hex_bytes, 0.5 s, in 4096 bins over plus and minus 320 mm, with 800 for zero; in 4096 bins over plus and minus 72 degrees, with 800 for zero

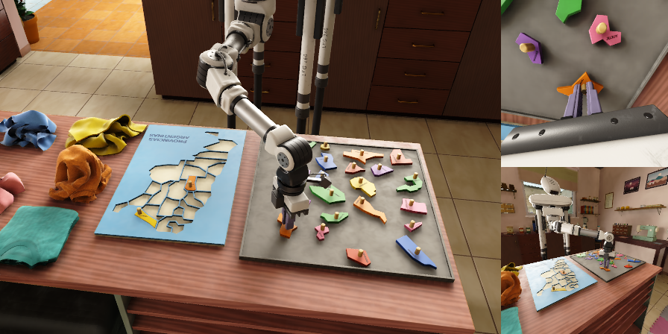R 102 817 759, 0 100 -1, 36 0 -93, 10. Base. Camera 1631, 0 64 77, 100 -1 0

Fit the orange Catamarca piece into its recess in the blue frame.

7837AB73E8027FF7D4FFF800800800
